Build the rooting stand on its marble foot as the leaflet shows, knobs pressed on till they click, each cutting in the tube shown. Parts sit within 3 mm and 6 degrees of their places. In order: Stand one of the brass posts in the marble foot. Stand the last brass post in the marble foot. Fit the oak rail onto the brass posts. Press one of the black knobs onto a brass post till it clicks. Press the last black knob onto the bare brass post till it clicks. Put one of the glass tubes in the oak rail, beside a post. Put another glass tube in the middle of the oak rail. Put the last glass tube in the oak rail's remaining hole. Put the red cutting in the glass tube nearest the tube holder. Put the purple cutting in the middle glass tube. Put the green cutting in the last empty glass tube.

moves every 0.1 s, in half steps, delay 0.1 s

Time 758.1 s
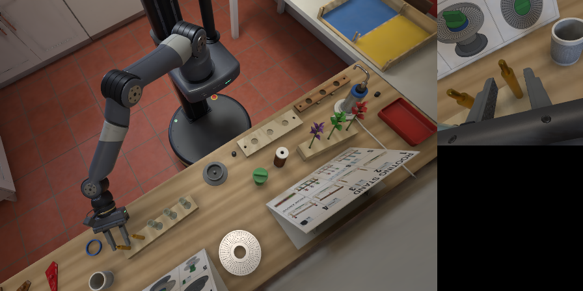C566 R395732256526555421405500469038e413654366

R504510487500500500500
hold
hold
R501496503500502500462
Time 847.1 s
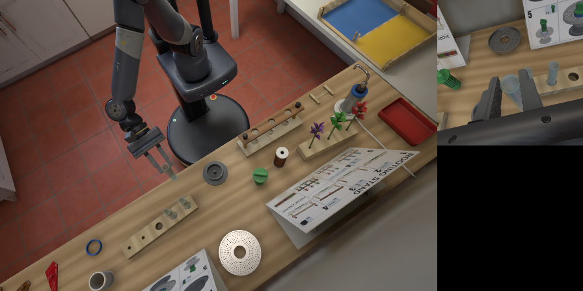C566 R446689319554556437424500435025e437597412

R595478567500476500500
R595478565501476498500
R595480565501474498500
R595482565500474500500
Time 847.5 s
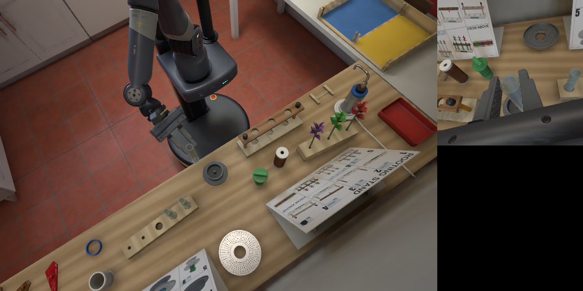C566 R466685333564556448437500423025e444592423

R595484565500476500500
R595488565500476500500
R595492567501476498500
R592494568501476498500
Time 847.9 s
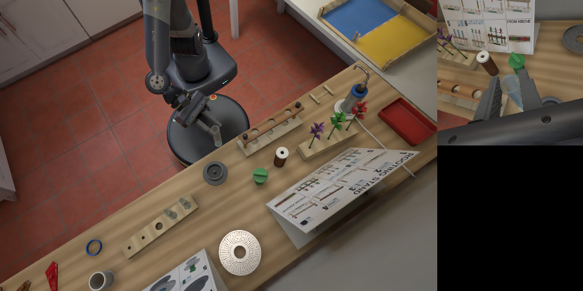C566 R488682348573556460452500412025e449590432

R592498568500474500500
R590502567500474500500
R589504569500476500500
R588508570501476498500
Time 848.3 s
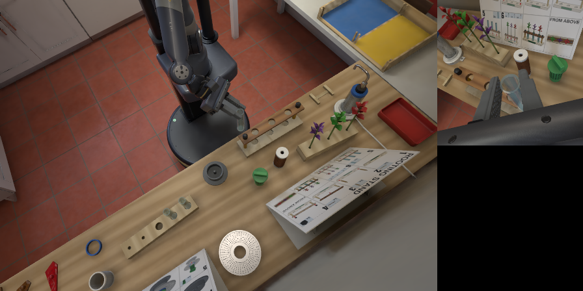C566 R508682363578556474469500405025e451590438

R588512572501474498500
R588514572500474500500
R585518573498476499500
R583522572501476498500
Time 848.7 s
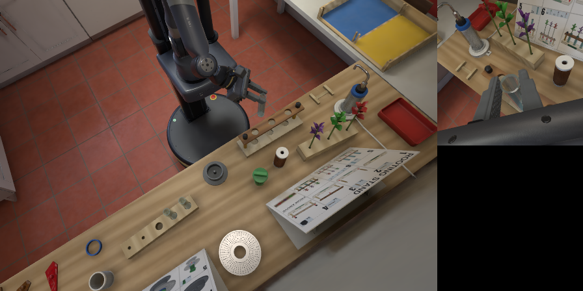C566 R527686379582556489487500401025e454590437

R579524571501476498500
R573522565500478500500
R554518550500482500500
R536512532500488500500
